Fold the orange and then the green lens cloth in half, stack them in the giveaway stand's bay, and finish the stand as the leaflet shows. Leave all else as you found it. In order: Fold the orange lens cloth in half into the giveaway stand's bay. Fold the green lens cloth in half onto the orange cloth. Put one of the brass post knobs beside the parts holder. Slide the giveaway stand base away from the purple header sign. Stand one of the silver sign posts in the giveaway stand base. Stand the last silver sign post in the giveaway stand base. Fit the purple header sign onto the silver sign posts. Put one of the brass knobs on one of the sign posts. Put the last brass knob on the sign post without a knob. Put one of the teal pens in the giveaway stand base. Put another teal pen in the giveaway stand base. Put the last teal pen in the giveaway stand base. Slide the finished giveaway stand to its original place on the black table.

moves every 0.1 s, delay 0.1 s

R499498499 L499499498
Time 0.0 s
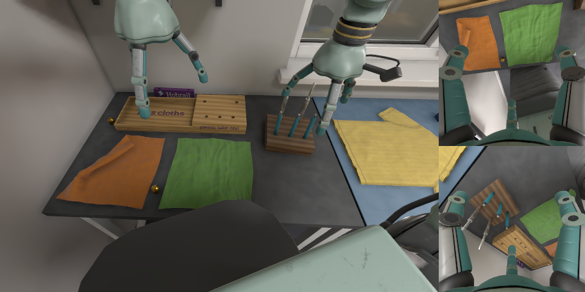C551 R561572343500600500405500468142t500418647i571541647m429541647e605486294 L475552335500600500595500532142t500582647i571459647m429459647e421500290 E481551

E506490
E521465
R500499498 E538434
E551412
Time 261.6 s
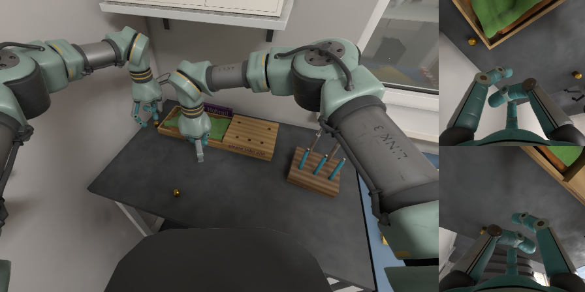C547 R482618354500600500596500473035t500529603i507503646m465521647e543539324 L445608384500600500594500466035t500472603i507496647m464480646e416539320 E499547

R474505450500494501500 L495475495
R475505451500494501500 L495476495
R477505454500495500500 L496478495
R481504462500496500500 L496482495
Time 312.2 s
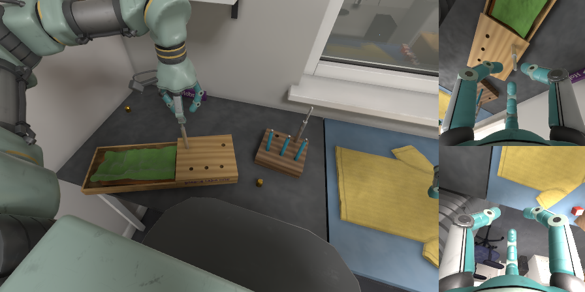C552 R601580280500600500587500451044t500470647i526515647m474515647e642529223 L479589346500600501410500543036t500526646i523488646m477487647e411538332 E519552

L568483496
L572485495500498500500
L572486495500498500500
L572486495500498499500
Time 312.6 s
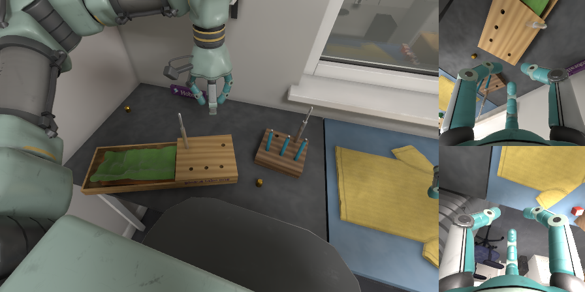C552 R601580280500600500587500451044t500470647i526515647m474515647e642529223 L497583346499600500409499541036t500526646i523487646m477487647e431533338 E519552

L571488496500498499500
L571491498500498499500
L570497503
L569504509501498499500
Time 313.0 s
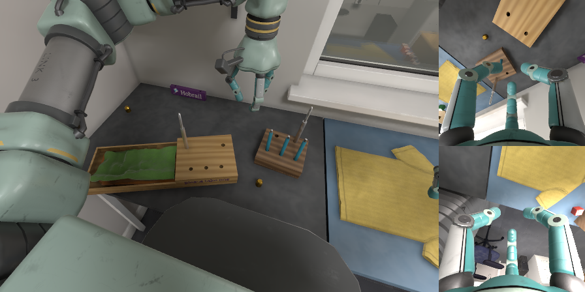C552 R601580280500600500587500451044t500470647i526515647m474515647e642529223 L524578344499600500408500539036t500526646i523487646m477487647e454529340 E519552

L567511514501498499500
L566515517501498499500
L564516517500498499500
L560516517500498499500
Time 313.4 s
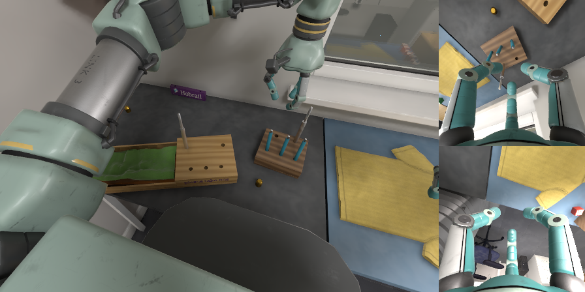C552 R601580280500600500587500451044t500470647i526515647m474515647e641529223 L546581348499600500407500537036t500526646i523487646m477487647e478530336 E519552

L549513514
L535509510501499499500
L519505505
hold
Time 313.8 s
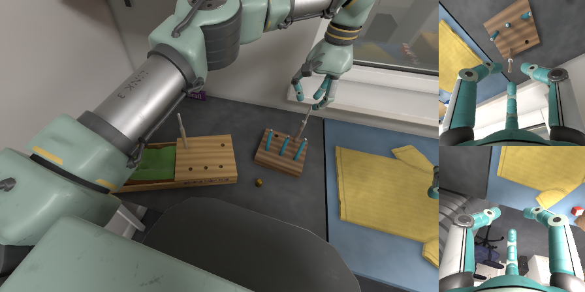C552 R601580280500600500587500451044t500470647i526515647m474515647e641529223 L564586353500600499406500535036t500526646i523487646m477487647e499534327 E519552

hold
hold
hold
hold
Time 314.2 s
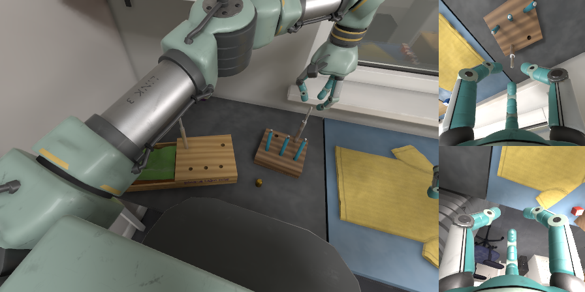C552 R600580280500600500587500451044t500470647i526515647m474515647e641529224 L567587354500600500406500535036t500526646i523487646m477487647e502535325 E519552

L498505499
L497513500
L496525500501500500500
L495536500
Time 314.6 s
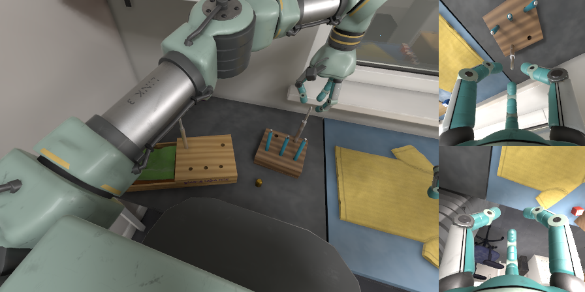C552 R601580280500600500587500451044t500470647i526515647m474515647e641529224 L567589354500600500406500535036t500526646i523487646m477487647e502536326 E519552

L496546499
L497551499
L498549499
L498543499
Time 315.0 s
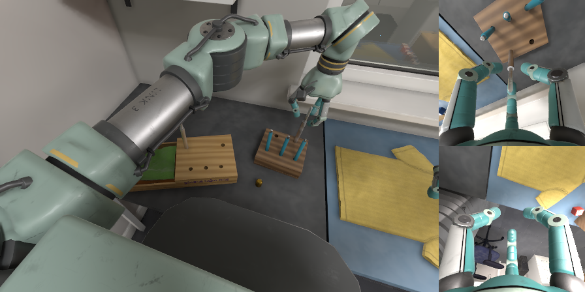C552 R601580280500600500587500451044t500470647i526515647m474515647e641529223 L566604355500600501406500535036t500526646i523487646m477487647e500544328 E519552

L498531499
L498520499
L498510499
hold
